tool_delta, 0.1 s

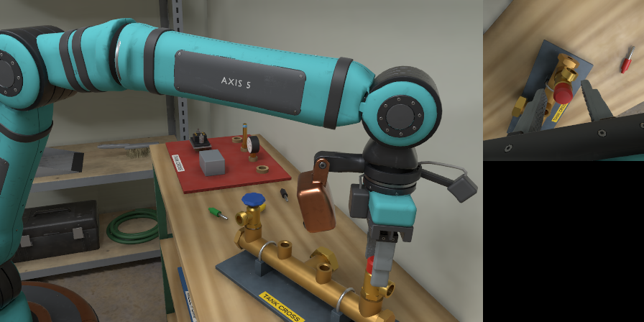R 186 353 476, 0 100 0, -15 0 -99, 50. Camera 494, 0 39 92, 100 0 0

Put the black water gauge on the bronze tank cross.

R500500491500500500500
